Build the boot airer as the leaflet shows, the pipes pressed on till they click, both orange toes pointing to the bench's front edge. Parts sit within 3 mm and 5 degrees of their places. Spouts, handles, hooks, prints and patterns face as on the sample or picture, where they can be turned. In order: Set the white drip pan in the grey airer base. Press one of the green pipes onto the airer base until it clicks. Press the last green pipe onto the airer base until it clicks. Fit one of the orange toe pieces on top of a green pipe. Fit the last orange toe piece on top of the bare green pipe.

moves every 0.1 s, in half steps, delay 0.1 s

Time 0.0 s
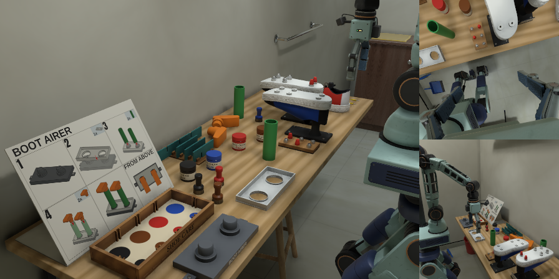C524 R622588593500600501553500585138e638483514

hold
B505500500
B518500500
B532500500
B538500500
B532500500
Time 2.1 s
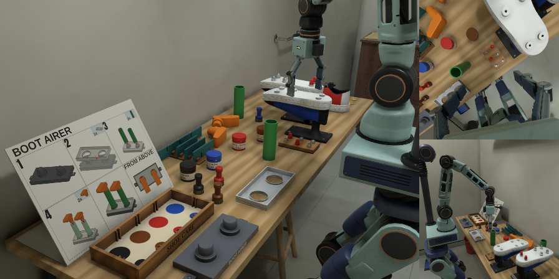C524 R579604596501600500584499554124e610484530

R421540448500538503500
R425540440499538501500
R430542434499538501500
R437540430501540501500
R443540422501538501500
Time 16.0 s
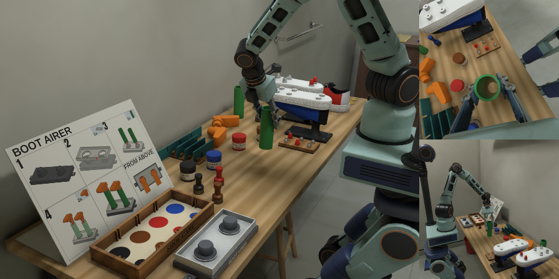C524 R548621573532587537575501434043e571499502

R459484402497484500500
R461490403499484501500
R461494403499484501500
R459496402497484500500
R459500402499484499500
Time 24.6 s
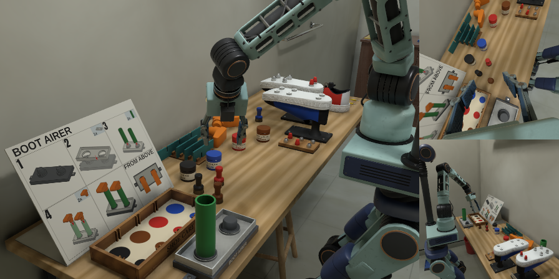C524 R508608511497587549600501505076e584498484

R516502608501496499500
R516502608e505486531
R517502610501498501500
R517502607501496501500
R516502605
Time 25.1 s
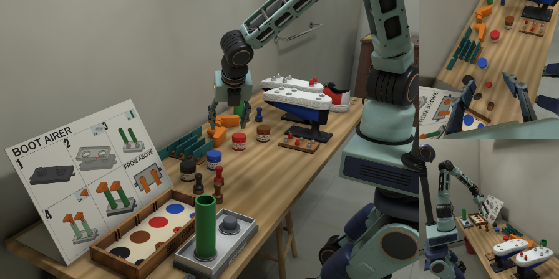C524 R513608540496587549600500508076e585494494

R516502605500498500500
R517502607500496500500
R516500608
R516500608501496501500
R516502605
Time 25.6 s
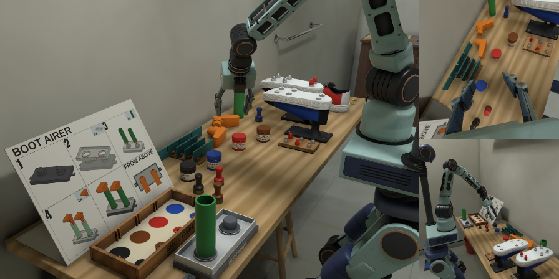C524 R518609570494587549599501511076e583492505

R517502607501498499500
R516502608501496499500
R514502610
R517502607501496501500
R516502605501496501500
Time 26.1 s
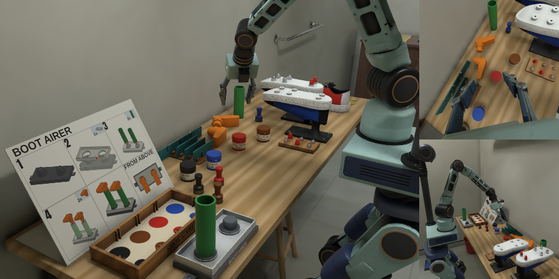C524 R522609600493587549599500514076e577494518

R516500608501496501500
R517500610
R516502608500496500500
R516502608
R517502610501496501500
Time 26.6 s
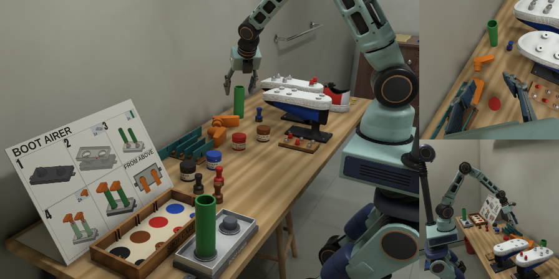C524 R527610629492587549598500518076e575497537

R516502608
R516502608501496501500
R517502607
R516504605501496501500
R512512600
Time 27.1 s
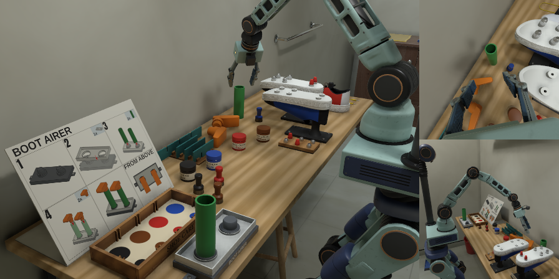C524 R532611659490587549598500521076e576505558

R507520582501498501500
R502528558501498501500
R499524534
R499512513
R499500501
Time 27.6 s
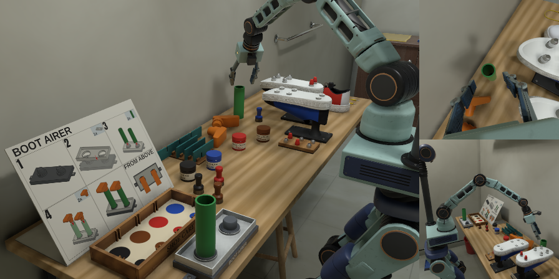C524 R534616678489587549597500523076e577516574

hold
hold
R497528516
R495556530
R494570537
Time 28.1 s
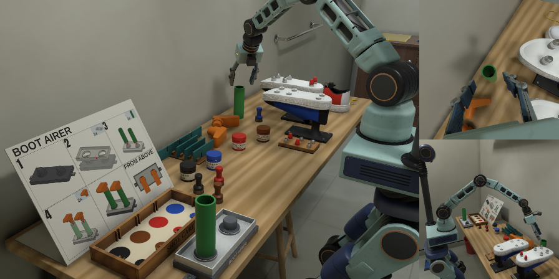C524 R533618680488586549597500523076e576518575

R492562536
R493554532
R493548526
R494534519
R496520513
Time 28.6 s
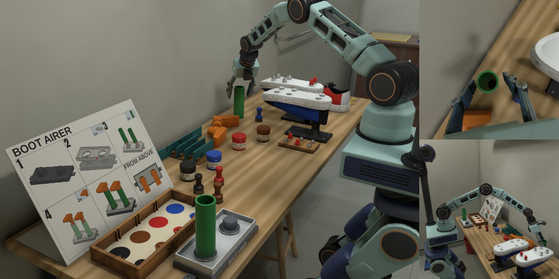C524 R531635689489586549597500523076e573533584

R499510507
hold
hold
R500500500500500500460
R500500500500500500460
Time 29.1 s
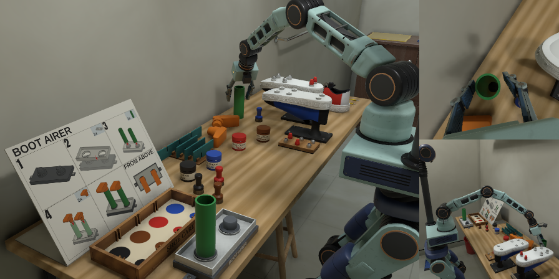C524 R531638690488586549597500523076e573536586

R500500500500500500460
R500500500500500500464
hold
hold
hold
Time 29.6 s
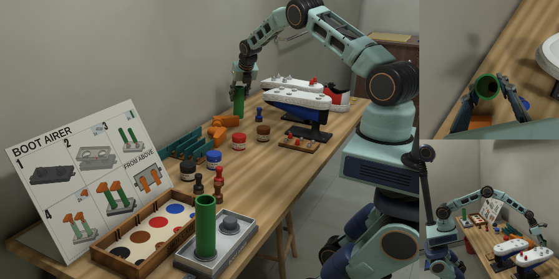C524 R531638690488586549597500523044e573536586

hold
hold
hold
R500478497
R500454492500496497500
R497430476497488495500
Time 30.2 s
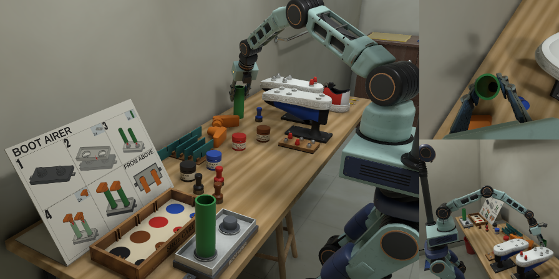C524 R531636690488586549597500522043e573535585

R496422456492480490500
R495420437491474486500
R494428420489468485500
R491442406489466485500
R490456400489466485500
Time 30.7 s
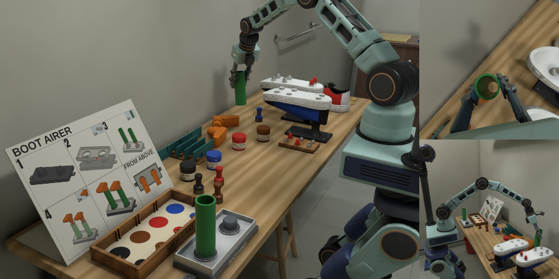C524 R530616677487590542591493542043e579519577

R490468391489464488500
R491478393489464488500
R493484389489464488500
R490488389488464489500
R488492387488464489500
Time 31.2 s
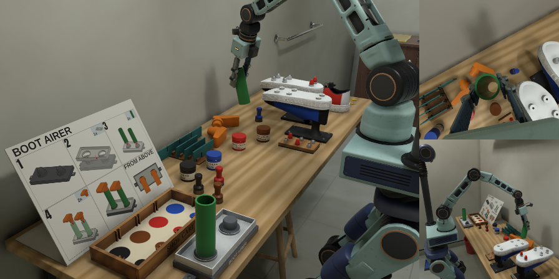C524 R527608649486594530571488569043e585504564

R491496390490464491500
R491498387488464492500
R491498387490464493500
R491500390488464495500
R491502390488462495500
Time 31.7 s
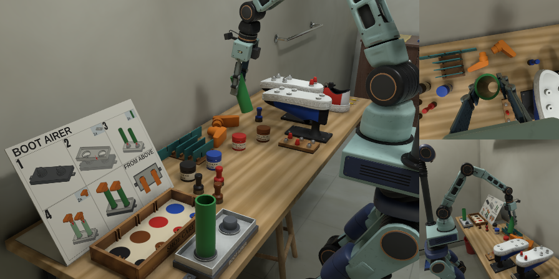C524 R524606618486597517542490590043e591495553

R490502389490462496500
R490500389490464496500
R490500389489464498500
R491500390489462501500
R491500393490462502500
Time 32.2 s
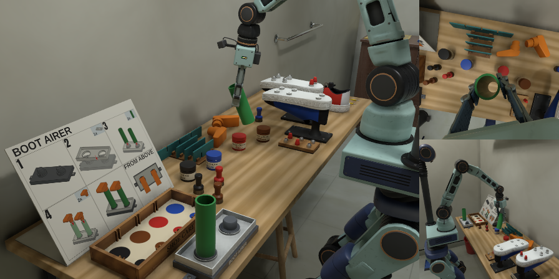C524 R522607587485599503508498600043e595491545

R491498390490464502500
R490500389489464501500
R490500389490462502500
R491500390490462505500
R491500390490464505500
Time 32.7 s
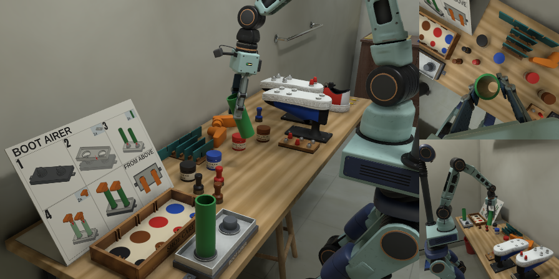C524 R519607557485598490473506596043e598488539

R490500391490464505500
R490500391489464506500e499500499
R490500389489464509500
R491502390489464509500
R493504389491464510500
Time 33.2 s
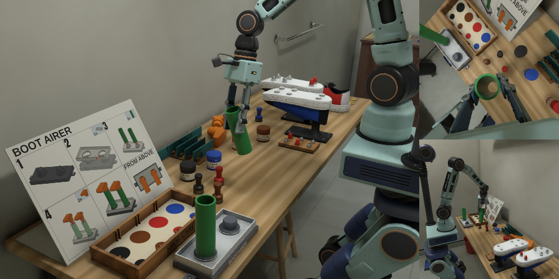C524 R516607527485596477442510581043e598487536

R490506391491466510500
R490508391489466512500
R490512391489466512500
R490516394491466513500
R490522394489466515500
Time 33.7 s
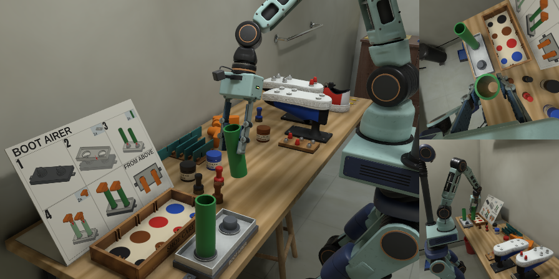C524 R514609497485592464418509556043e591490537

R490532403489468515500
R493542415491470516500
R494546441494478513500
R497542468496488507500
R499526489
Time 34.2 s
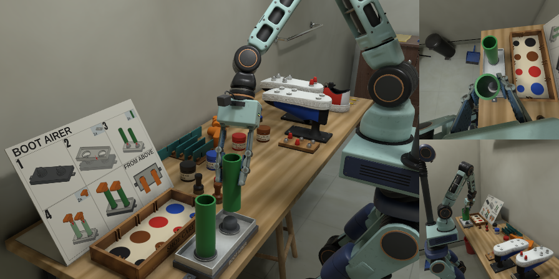C524 R512618473486587453405501530043e576498541

hold
hold
hold
R499506501
R499514501
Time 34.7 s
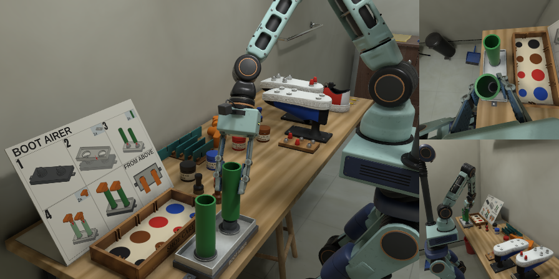C524 R512622471485587452404500529043e573500542

R500516500
R500514500
R500516500
R500518500
hold
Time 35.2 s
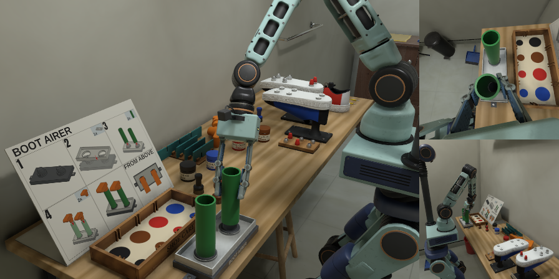C524 R511626471485587452404500529043e570502542

R500502500
R500500500
hold
R500502500
R500510500
R500518500
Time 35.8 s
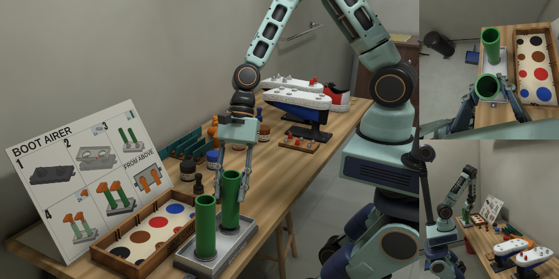C524 R511627471485587452404500529043e569503542

R501522501499500499500
R503524500
R504530501500500497500
R506538500
R504538498
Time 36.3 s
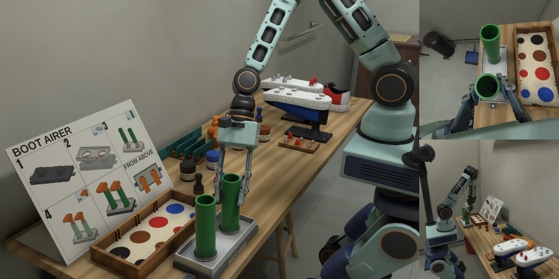C524 R511630472485586451404500529043e567505544

hold
hold
R504528498
R503518497501500499500
R501506499501500501500
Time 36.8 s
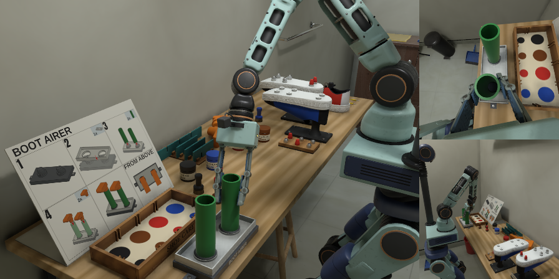C524 R511630472486586451404501529043e567505544

R500498497
R500496497
hold
hold
R500498497501500501525
R500500497
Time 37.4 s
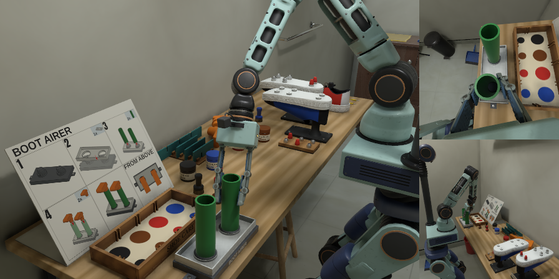C524 R511630472486586451404500529043e567505544

hold
R500498503
R504478514
R509456526
R512430540
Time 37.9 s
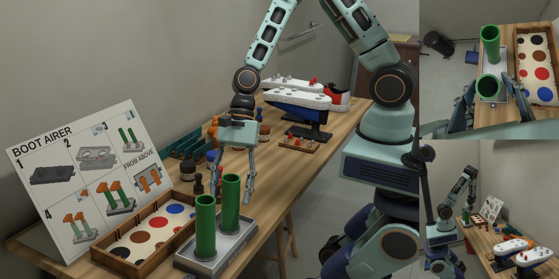C524 R512628472485586452404500529069e569503544

R514420545
R510448531
R505482510
hold
hold
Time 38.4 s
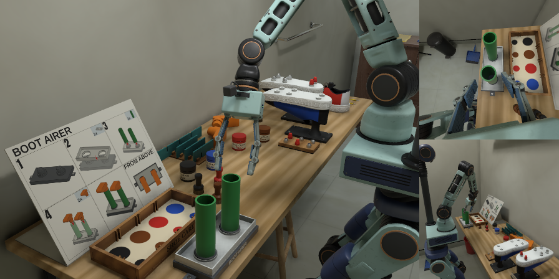C524 R514614480485586452404499529069e583496546

R502486515
R505472534501502499500
R506470562503508494500
R507482585504512493490
R507498600504516490500
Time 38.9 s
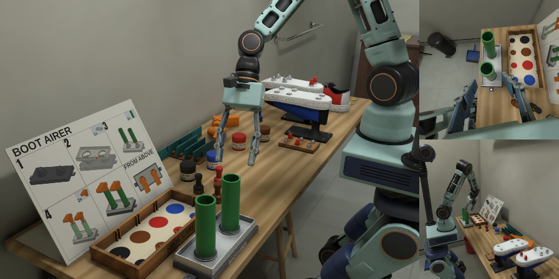C524 R515609487485587453405501531069e589493546

R506510604505518488500
R503516607507518490500
R503518607507518490500
R503518607507518490500
R503518607509518490500
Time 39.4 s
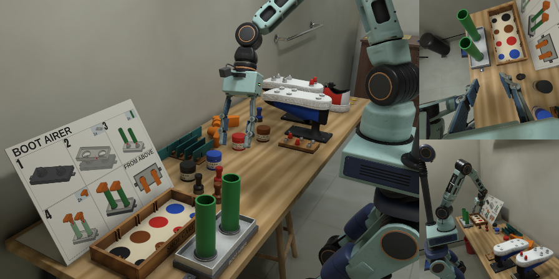C524 R517611516486590459412508546058e595493551

R504518609509518490500
R503518607508520491500
R503518607507520493500
R503518607508518491500
R503518607508518491500
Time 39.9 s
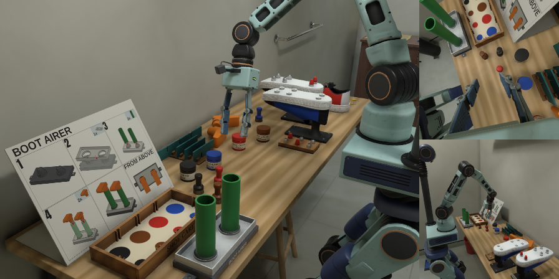C524 R518616546488594467422512562059e594496557

R503518607508520494500
R504516609508520494500
R504516609508520494500
R501518606508520494500
R501518606508520494500
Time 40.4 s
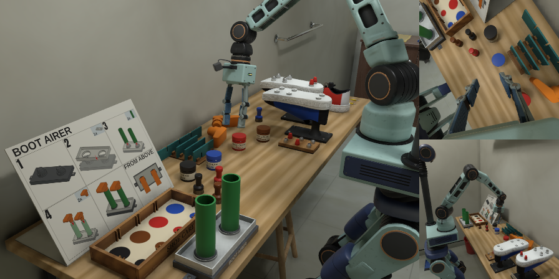C524 R519621576489596475436513576059e592501566

R503518607508520494500
R503516607508520494500
R503516607510520495500
R503518607510520495500
R503518607510520495500
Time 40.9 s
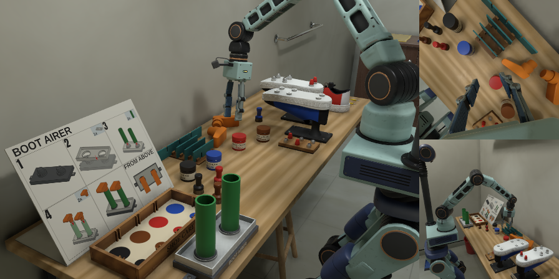C524 R520625605491598483452511587059e588510575

R503518607508520497500
R503518607508520497500
R504518609508520497500
R501516606508520497500
R501518606510520498500
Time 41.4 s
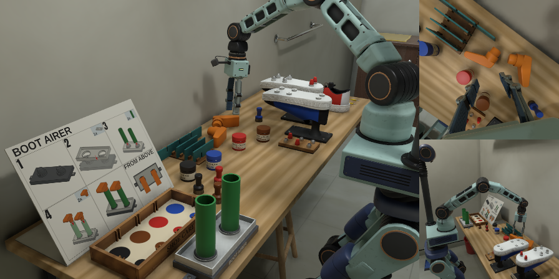C524 R521630635493599491470506595059e583524585

R501524600510518498500
R501530589510516498500
R499538564507512498500
R499538537504508498500
R498526514
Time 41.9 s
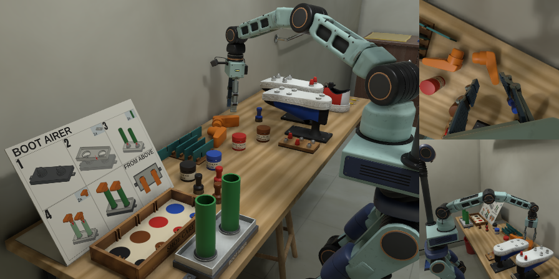C524 R522637659495600498485501599059e578545593

hold
R500500500501500501500
hold
R500502500
R497522500
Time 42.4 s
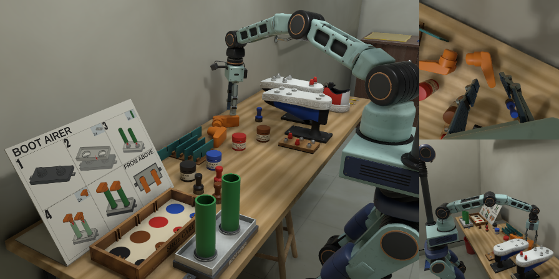C524 R522641661495600500487500599059e577548594

R497544500
R499552501
R497544503501500501500
R497534500
R499522499
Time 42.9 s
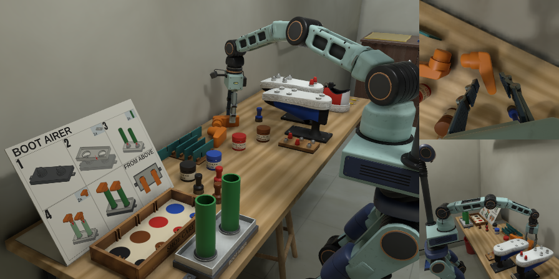C524 R522651662495600500487500599059e576554595

R500510500
hold
hold
R500500500500500500460
R500502500500500500460
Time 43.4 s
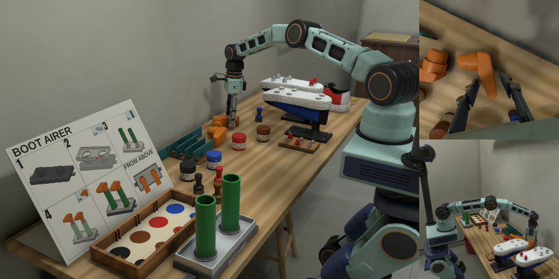C524 R521654662494600500487499599059e576555595

R500502500500500500460
R500502500500500500467
R500500500
hold
hold
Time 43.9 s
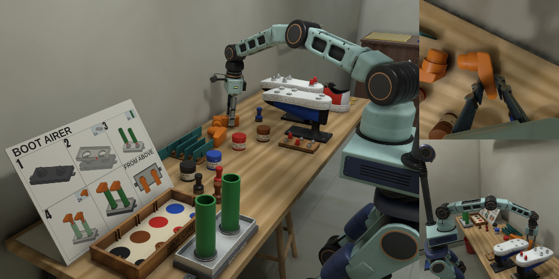C524 R521654662494600500487499599030e576556595

hold
hold
hold
R500478500
R500454500
R501426499
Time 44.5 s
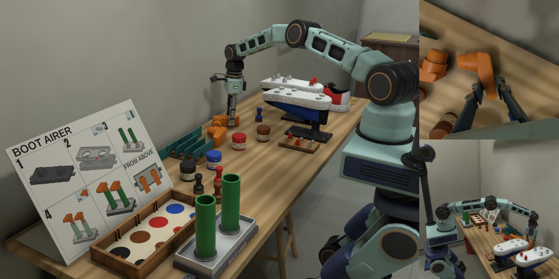C524 R521652662494600500487499599029e576554595

R500410500
R500400500
R500406500
R499422499
R500444497
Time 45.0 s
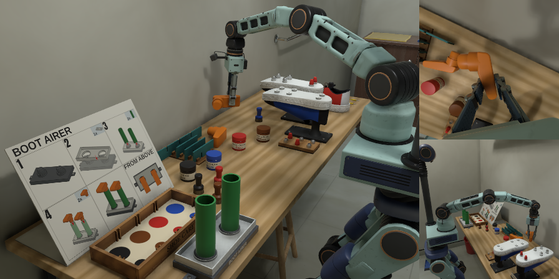C524 R521629662494600500487499599029e577543592

R500472500
R500492500
hold
R500500500
hold
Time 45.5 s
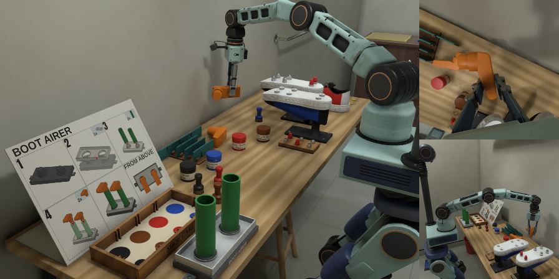C524 R521621661494600500487499599029e577541591

B499502500
B499505500
B498509500
B497512500
B496516500
B495519500
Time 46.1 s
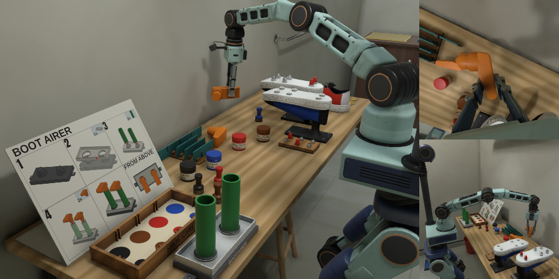C524 R520621658494600500487499599029e576541588

B495522500
B494525500
B494528500
B493530500
B492532500
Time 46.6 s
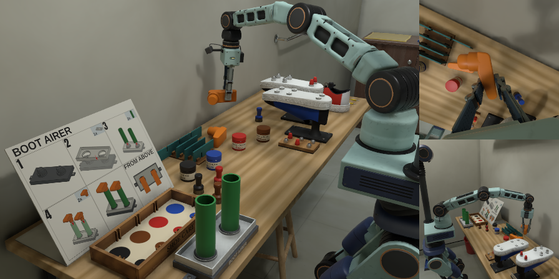C524 R516621646494600500487499599029e572541576

B492534500
B492535500
B491537499
B491538499
B491538500
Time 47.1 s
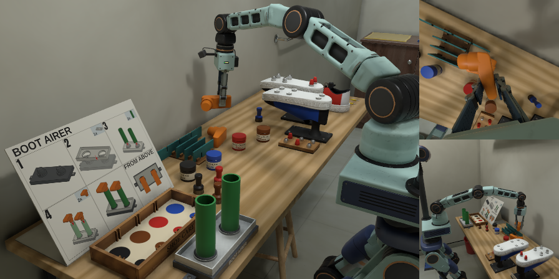C524 R510621628494600500487499599029e566541557

B491538500
B491539500
B491538500
B491538500
B491537500
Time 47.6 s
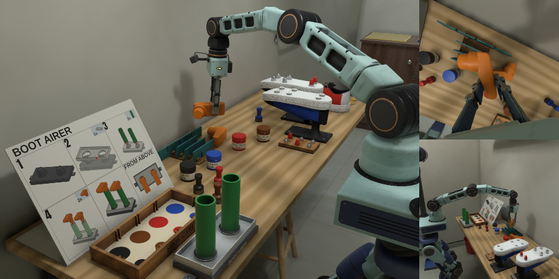C524 R503621607494600500487499599029e559541537

B491535500
B492533500
B493531500
B493529500
B494526500
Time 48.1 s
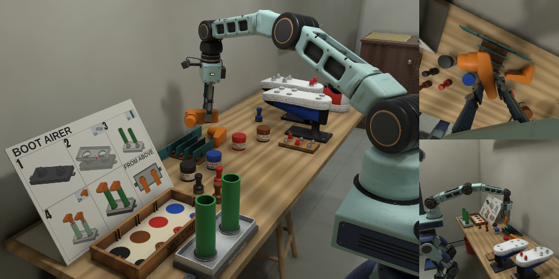C524 R497621589494600500487499599029e553541519

B494524500
B495521500
B496517500
B497514500
B497511500
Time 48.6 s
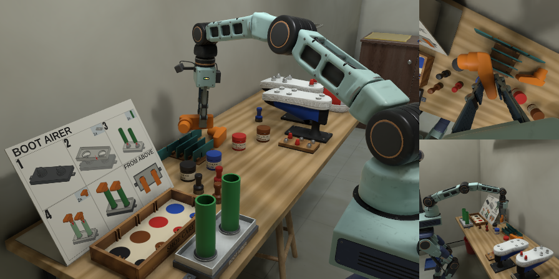C524 R493621577494600500487499599029e549541507

B498507500
B499504500
hold
hold
hold
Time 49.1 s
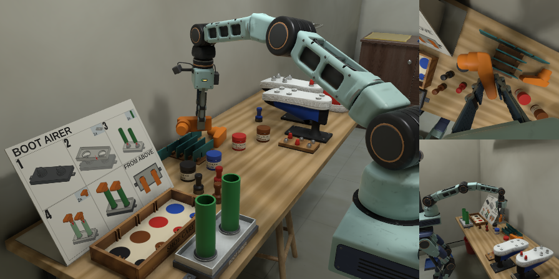C524 R491621573494600500487499599029e547541503

R493490483505502497500
R487480464515504492500
R484468443523506489500
R485466430526508486500
R491464420529508483500
